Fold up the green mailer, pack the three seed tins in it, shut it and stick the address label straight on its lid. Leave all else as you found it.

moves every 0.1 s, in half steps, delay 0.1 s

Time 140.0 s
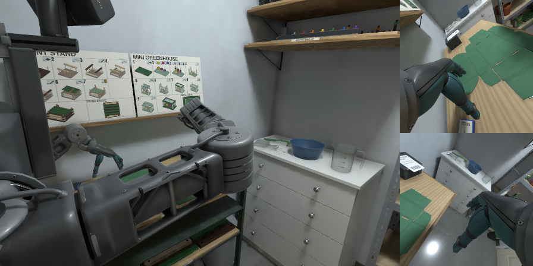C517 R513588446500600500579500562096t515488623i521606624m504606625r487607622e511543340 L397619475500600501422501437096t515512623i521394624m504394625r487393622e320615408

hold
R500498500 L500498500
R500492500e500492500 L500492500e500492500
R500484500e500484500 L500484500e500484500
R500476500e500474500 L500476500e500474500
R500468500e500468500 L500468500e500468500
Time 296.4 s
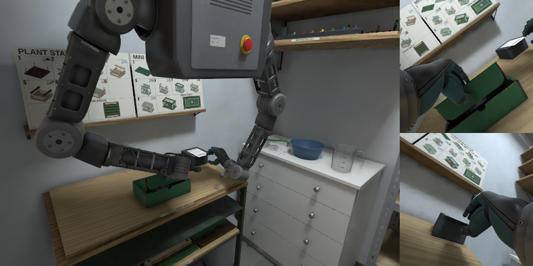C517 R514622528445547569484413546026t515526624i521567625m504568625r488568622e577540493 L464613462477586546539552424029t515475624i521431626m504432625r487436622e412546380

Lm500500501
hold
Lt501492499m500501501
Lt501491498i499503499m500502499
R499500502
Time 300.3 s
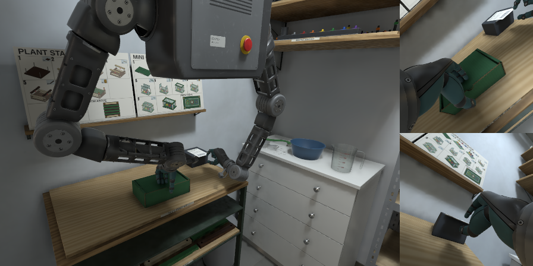C517 R513623528446547569484413546014t515527624i515567625m506543575r490540566e577541493 L467623457495600509547510412057t515489624i521418625m504416625r487417621e411545380

Lm500504501
hold
hold
R490500513 L502482497m501504501
R481500526 L501456496t500494500i500506500m501507500r500506500
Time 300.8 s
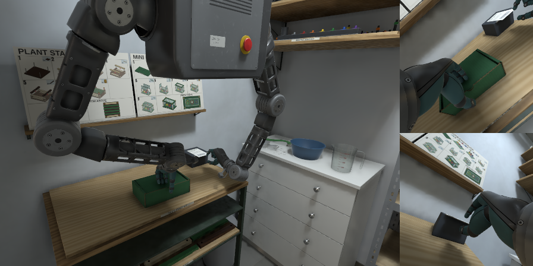C517 R513623528446547569484413546014t515527624i515567625m506543575r490540566e577541493 L467623457495599509547511412056t515489624i521418625m504417625r487417621e410545381

R475498531 L484438501497502498500t500488500i500512500m500513500r500512500
R476500529 L466440499497506498500t500488500i500512500m500513500r500512500e456470489
R477500528 L442456494496510499500t500489500i500512500m500512500r500512500e439456482
R477500528t500505500i500495500 L424472488496514499500t500490500i500512500m500512500r500512500e430446473
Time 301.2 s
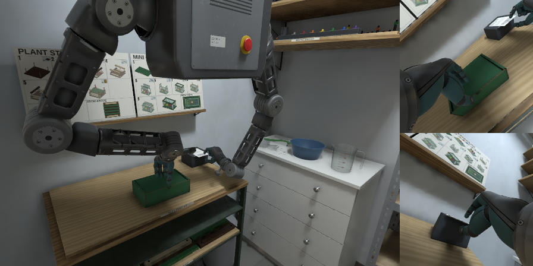C517 R509623534446547569484413546014t515527624i515567625m506543575r490540566e575541494 L464612456497600507545508411036t515479624i521428625m504429626r487427622e404541379

R487500518 L412478487497514498500t500490500i500510500m500506500r500511500e429438465
R495500506t500505500i500495500 L412480487497514498500t500491500i500505500m500506500r500505500e435434464
Rt500504500i500495500 L423482490497512498500t500496500i500503500r500503500
Rt500504500 L439486492497510498500t500500499m500501500
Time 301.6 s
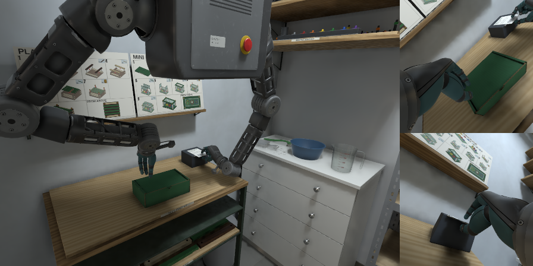C517 R506623538446547569484413546007t515531624i515562625m506543574r490540566e573541496 L447607453498600505535505407013t516468625i521440625m504440626r487440622e390529372

Rt500502499i500497499r500500499 L465492497498506499500t500496498i500504499m500502499
Rt500507498i501493498m500500498r500500498 L488498499t499500500i500501500m500500499r500501500
Rt500501500i500498500m500501500r500500499 Lt500496499i500502499m500502499
Rt500504499i501495499m500500498r500500499 Lt500493499i500503499m500502500
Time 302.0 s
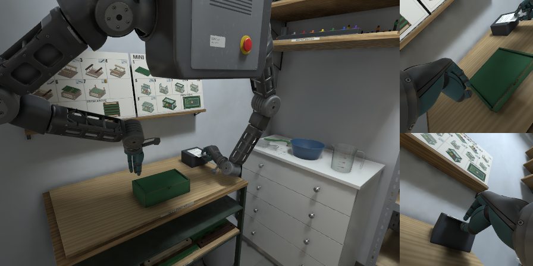C517 R506623538446547569484413546000t515535623i516557625m506543574r490540566e573541496 L438605452499600504531504405007t515465623i521443625m504442625r487441622e385522368

Rt500501501i500499501m500500501r500500501 Lt501490497i500505498m500503499
Ri500498501
Rt500497501i500502501 Lt499505502i500496502m500498501
Rt500502499i500498498m500500499 Li500495502
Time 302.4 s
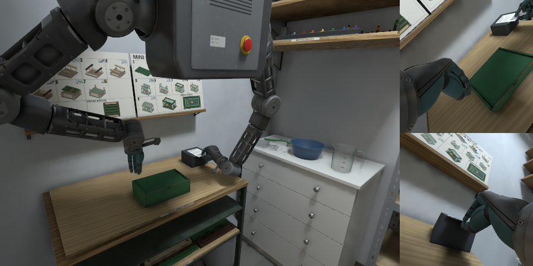C517 R506623538446547569484413546000t515537624i516555626m506543574r490540566e573541496 L438605452499600504531504405000t516458622i521446624m504445624r487441622e385522368

Rt501506497i501493496m500500497r500500497 Li500496501
R500498500t501512496i502489496 Lt500503501
R501480498t501510497m500500497r500500497
R502462497m500500497r500500497
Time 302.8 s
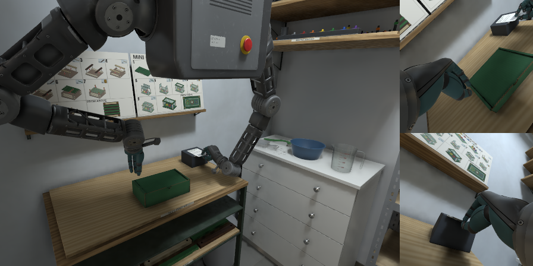C517 R506622538446547569484413546000t515539623i517553624m506544572r490540564e573541496 L438605452499600504531504405007t515464624i521442625m504442626r487441622e385522368

R502452497m500500497e534468525
R504450495i501491497m500500497r500500497e534466525
R501448498m500500497r500501497e531468523
R501450498m500500497
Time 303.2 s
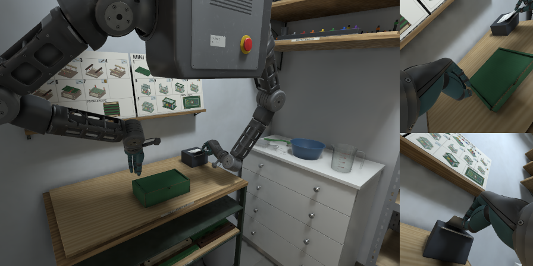C517 R506613537446547569483413547000t516541623i517552625m506544568r490540560e580535500 L438605452499600504531504405008t515465625i521442625m504442626r487441622e385522368

R504450495m500500497r500501497
R505448494
R507446490t501507498i502491496m500501498r500501498
R509448492
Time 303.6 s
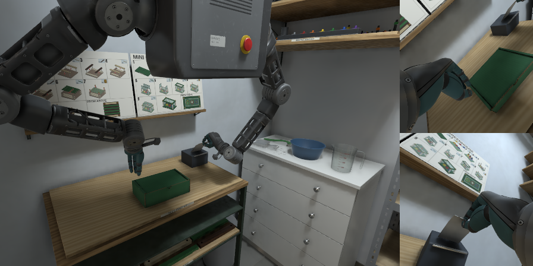C517 R507602536446548569483413547000t515541623i517552625m506544565r490542557e587528504 L438605452499600504531504405008t515465625i521442625m504442626r487441622e385522368

R506466495
hold
hold
hold
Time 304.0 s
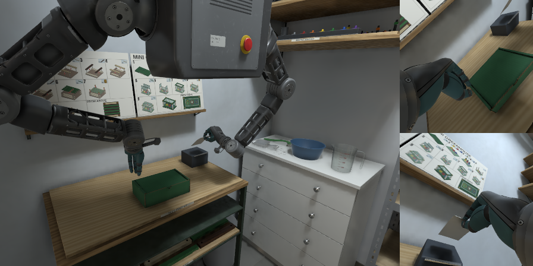C517 R508595535446548569483413547000t516541623i518551624m506545564r490542556e591523506 L438605452499600504531504405008t515465625i521442625m504442626r487441622e385522368

hold
hold
hold
L502500501
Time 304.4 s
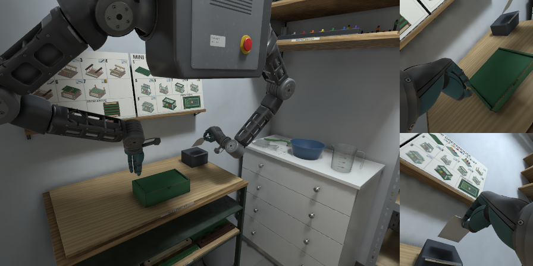C517 R508595535446547569484413546000t516541623i518551624m506545564r490542556e591523505 L438605452499600504531504405008t515465625i521442625m504442626r487441622e385522368

hold
hold
hold
R494500488500488500500
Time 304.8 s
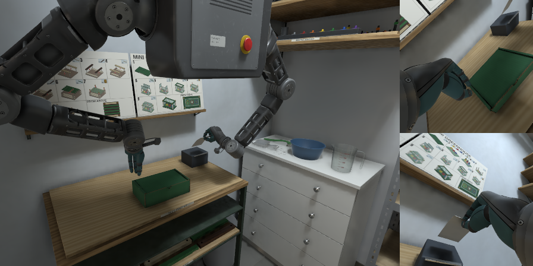C517 R508595535446547569484413546000t516541623i518551624m506545564r490542556e591524505 L439605452499600504531504405008t515465625i521442625m504442626r487441622e385522368

R486500475501474498500
R484498468501466498500
R482498467498464499500
R482498467498464499500
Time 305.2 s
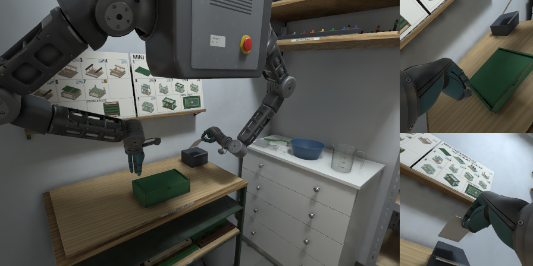C517 R505595529434547558475413542000t516541623i518551624m506545564r490542556e592522507 L439605452499600504531504405008t515465625i521442625m504442626r487441622e385522368

R483498465501464498500
R481498466501462498500e497484520
R481498466500462497500e495484521
R481498469498462499500 L499500502
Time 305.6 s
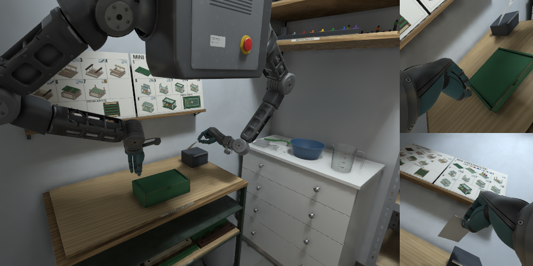C517 R500595521422549539463413534000t516541623i518551624m506545564r490542556e592518510 L439605452499600504531504405008t515465625i521442625m504442626r487441622e385522368

R481500466498464499500
R479500467500464497500
R481498466500462497500
R479498467500462500500
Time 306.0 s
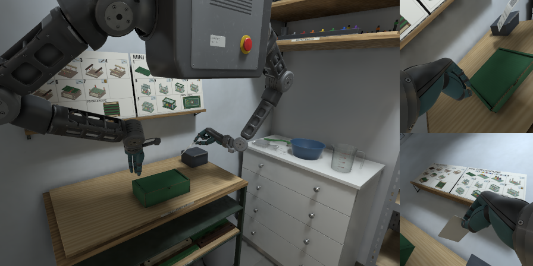C517 R496595513415550516454414523000t516541623i518551624m506545564r490542556e591516513 L438605453499600504531504405008t515465625i521442625m504442626r487441622e385522368

R479498467500464500500
R478498466500464497500
R478498466500462497500
R478498466498462499500
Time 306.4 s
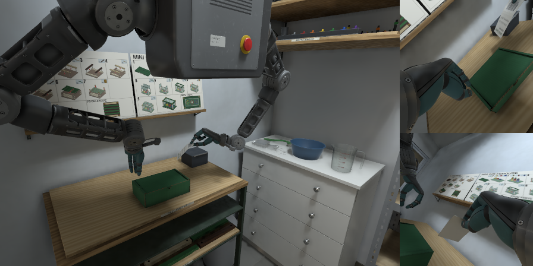C517 R492594505414551493448415510000t516541623i518551624m506545564r490542556e588515516 L438605453499600504531504405008t515465625i521442625m504442626r487441622e385522368

R478498466498464499500
R478498466500464497500
R473498465501462498500
R465498459501462498500t502507498m500500499r500501500e458506523
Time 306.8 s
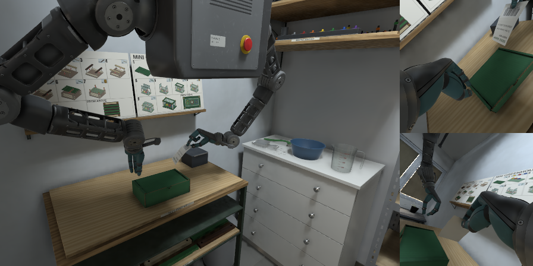C517 R487594497420552470447416496000t516541623i518551624m506545564r490542556e584515520 L439605453499600504531504405008t515465625i521442625m504442626r487441622e385522368

R460500453500464497500e451510523
R446500445498468499500
R434502438498474499500
R426502435500484500500
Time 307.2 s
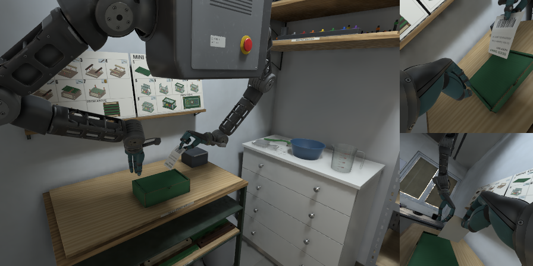C517 R477594486430553451449416483000t516541623i518551624m506545563r490543556e574517524 L439605453499600504531504405008t515465625i521442625m504442626r487441622e385522368

R425504437
R425506440
R429508445
R449522462e453532483
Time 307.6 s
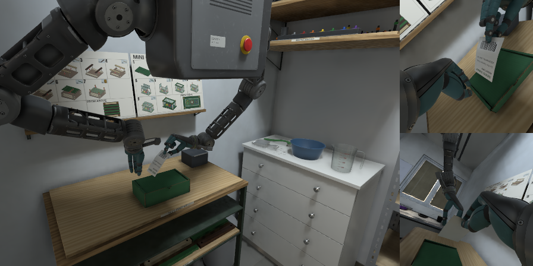C517 R461595472433553448450416480000t516541623i518551624m506545563r490543556e563525522 L438605453499600504531504405008t515465625i521442625m504442626r487441622e385522369

R472536477
R489528492
hold
hold
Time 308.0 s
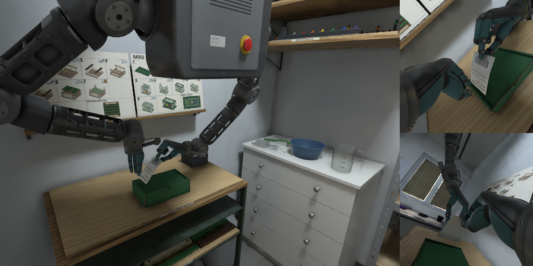C517 R456601468433553448449416480000t516541623i518551624m506545563r490543556e555531518 L438605452499600504531504405008t515465625i521442625m504442626r487441622e385522369

R500500500
R500504500
R511520506500504500500
R522538511500506500500
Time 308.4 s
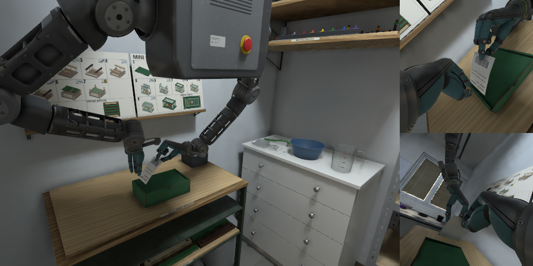C517 R456601468433553448449416480000t516541623i518551624m506545563r490543556e555531518 L438605453499600504531504405008t515465625i521442625m504442626r487441622e385522368

R529546514498506499500
R529544519
R531542523
R531542523
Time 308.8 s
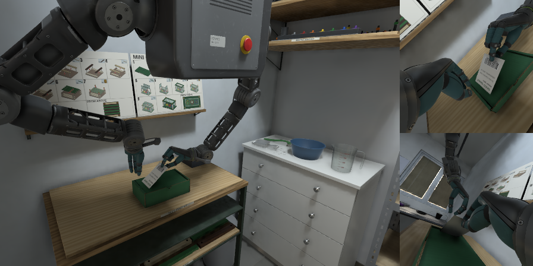C517 R462611472431553450448416483000t516541623i518551624m506545563r490543556e555534515 L438605453499600504531504405008t515465625i521442625m504442626r487441622e385522368

R526542519
R521540515
R513526510
R505510504
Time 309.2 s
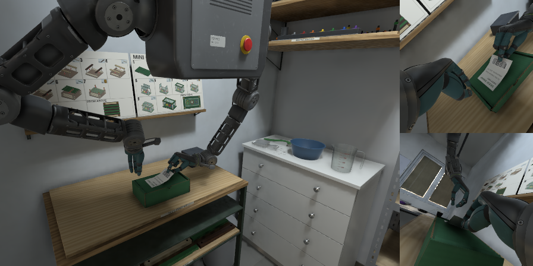C517 R467619476431553450448416483000t516541623i518551624m506545563r490543556e553537511 L438605453499600504531504405008t515465625i521442625m504442626r487441622e385522368

hold
hold
L525508521500502500500
L549516541
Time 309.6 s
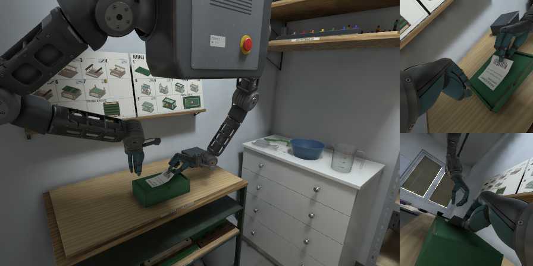C517 R467619476431553450448416483000t516541623i518551624m506545563r490543556e553538510 L439605453499600503531504405008t515465625i521442625m504442626r487441622e385522368

L562526554e535550563
L554534548e536544562
L536544532500502500500
L518552513
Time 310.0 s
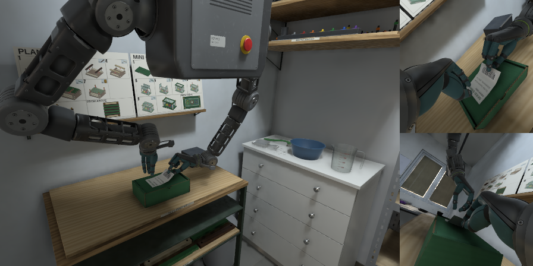C517 R467619476431553450448416483000t516541623i518551624m506545563r490543556e553538511 L451611463499600504530504405008t515465625i521442625m504442626r487441622e392531380

L506546502
R500500500 L502536501
L500530500
Rt502505498i501493497 L498526499
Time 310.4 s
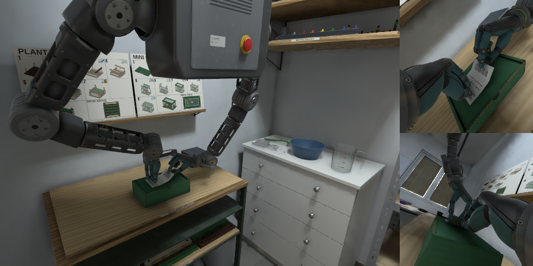C517 R467619476431553450448416483000t516541623i518551624m506545563r490543556e553538510 L452621464499600503529503404008t515465625i521442625m504442626r487441622e396535383

Rt500502499i500498499 L500514500
Rt500499500i500501500 L498514499
Rt500497500i500503500 Lm500499500
Rt500495500i500505500
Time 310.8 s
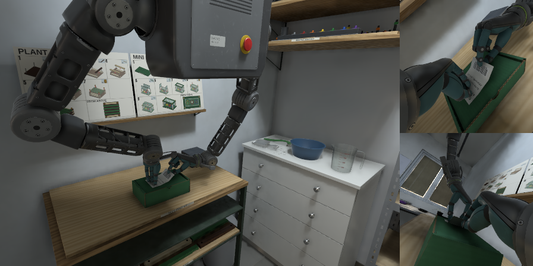C517 R467619476431553450448416483000t516540623i517553625m506545563r490543556e553538510 L452622464500600503529503404008t514465624i521442625m504443625r487441622e397536383

Rt500491501i499509501m500499505r500498504 Lm500498500
Rt499490501i498508501m500499504r500499505 Lt502499500
Rt500490501m500499508r500499505
Rt500492501i499503500r500499505 Lm500500501
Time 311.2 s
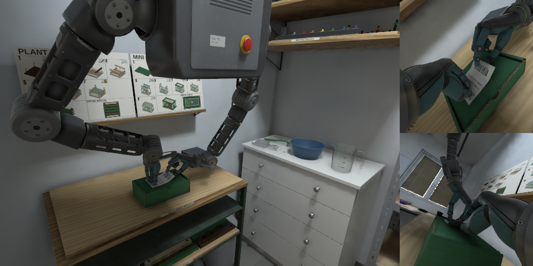C517 R467619476431553450448416483007t515531624i516561625m506544567r490542560e553538510 L452622464500600503529503404009t514465624i521442625m504441625r487441622e397536383

Rm500501504r500499505
Rt501498500m500500502r500499504 Li500500501
R504496501m500500502
R506494502t501500500m500500502 Lt503498500
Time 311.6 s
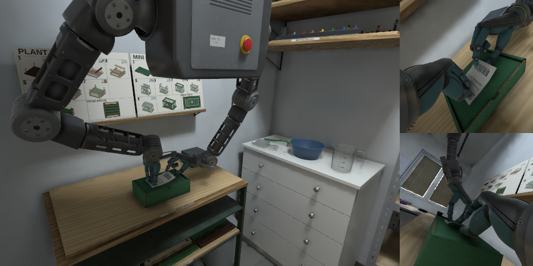C517 R467619476431553450448416483013t514526624i516563625m506544572r490541565e553538511 L452622464500600503529503404008t514466625i521442625m504442625r487441622e397536383

R506492505t501501500m500500502
R510492507t502503500 Li500498500
R511492508t502504500 Lm499499500
R514494511 Lt503497499
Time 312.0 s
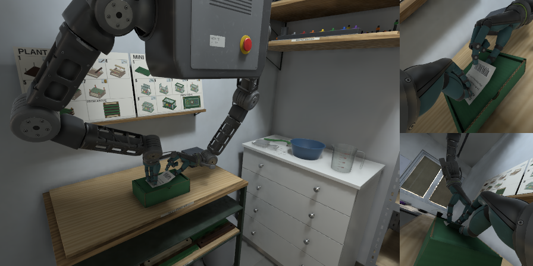C517 R467618476431552450449416483013t514525625i516563625m506543574r490541566e554537511 L452622464500600504529504404008t515466625i521442626m504442625r487441622e397536383

Rt502505499
Rt501505499 L500514497
Rt501506498
hold
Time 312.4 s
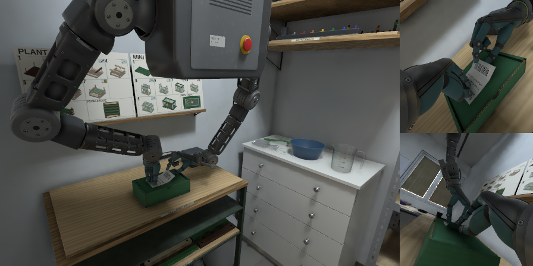C517 R468618477431552450449416483011t515527625i516563625m506543574r490541566e554536512 L452622464500600504529504404008t515465624i521442625m503442625r487441622e397536383

Rt501502498i499503500 Lt502498500
R503498510t500500499 Li501498501m501499501
R502498511t500499500
R504498505 Lm501498501
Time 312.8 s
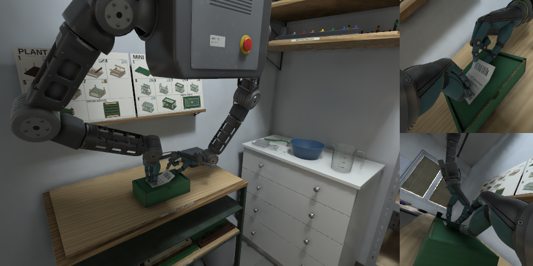C517 R468617478431553450448416483011t516529624i515566625m506543574r490541566e555536512 L452622464500600504529504404008t515465624i521442625m504442625r487441622e397536383

R508500496t499499501 L501514496499500502500m500498501
R510500493
R509500494 Lt501498500
R504502501
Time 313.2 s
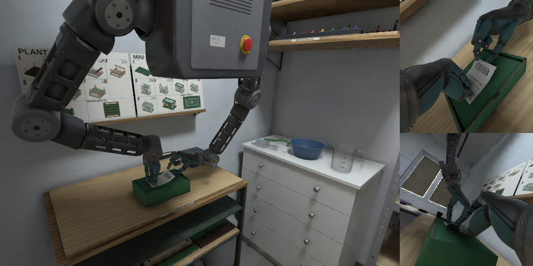C517 R470617477431553450448416483012t515528625i515566625m506543574r490541566e556536512 L452622464499600504529504405008t516465624i522442625m504442625r487441622e397536383

R501502506 Li500498500
R498500506 L500514497
R499500502 Lt500498500
Lt500499500i499499501
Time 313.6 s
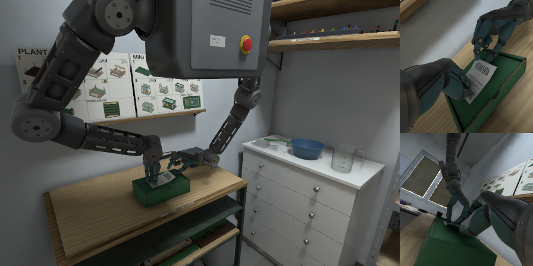C517 R470617478431553450448416483012t515528625i515566625m506543574r490541566e555536512 L452622464499600504529504404008t516464624i521441625m504442625r487441622e397536383

hold
hold
hold
R516494512 Li500498500
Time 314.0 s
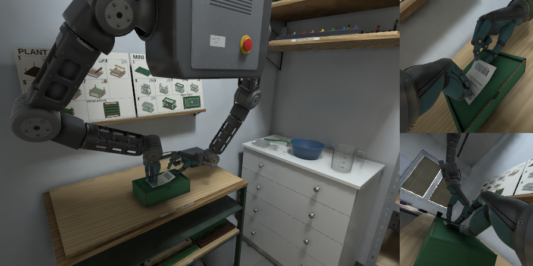C517 R469617478431553450448416483012t515528625i515566625m506543574r490541566e555536512 L452622464500600504529504404008t515464625i521442626m504442625r487441622e397536383

R532488524504498498500
R540488530511496496500e528466533
R537492527517492490500e525460536
R537496527522488487500 Lt501500499m499499500
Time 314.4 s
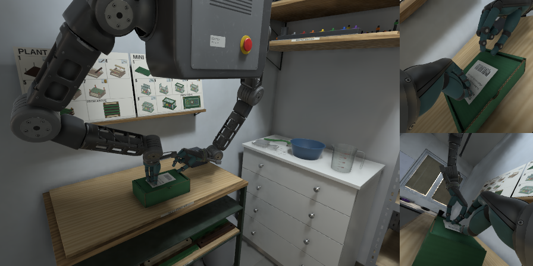C517 R476616482433557452447419477012t515528625i515566625m506543574r490541566e559532516 L452622464500600504529504404008t515464625i521441625m504441625r487441622e397536383

R538498526528486483500
R530502520530488480500 Lm499499501
R520504513528490476500 Lt501499500i501499501
R508508503525494473500 Lt501497499i501500500m500499500
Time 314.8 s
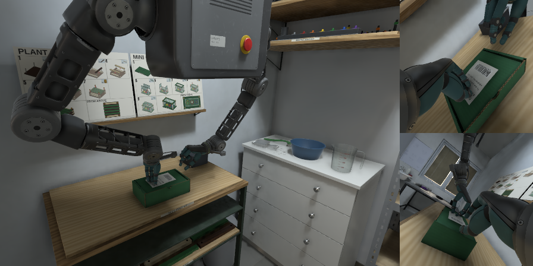C517 R483616488446574460439433457012t515528625i515566625m506543574r490541566e565522523 L452622465500600504529504404008t515465624i521442625m503442625r487441622e397536383

R498510499523496472500 Lt501493498i500503499m501501499
R495512494519498474500 Lt501489497i500505498m501502499
R494512495515500479500
R496520495510500487500
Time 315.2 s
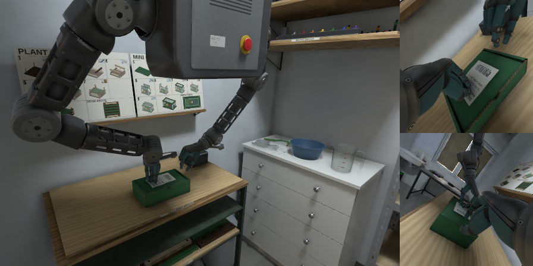C517 R484619488463588472430453447012t515528625i515566625m506543574r490541566e566516528 L452622465499600504529504405000t516458622i521444624m504443624r487441622e397536383

R498528496
R501532496501500498500 Lt499508503i500497502m500497502
R498530496 Li500496502
R500520497 Lm499497502
